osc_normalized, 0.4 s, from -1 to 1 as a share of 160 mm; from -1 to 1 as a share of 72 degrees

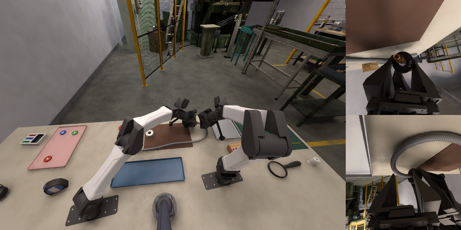R 363 -319 869, 56 31 -77, -46 89 2, 44. L 412 -253 856, 0 -78 -63, 90 -27 33, 50. Camera -81 -17 1468, 69 -15 -71, -21 -98 0

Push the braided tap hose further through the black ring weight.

[-0.124, -0.030, -0.077, 0.017, 0.033, -0.250, -0.17, 0.000, 0.000, 0.000, 0.000, 0.000, 0.000, -0.06]
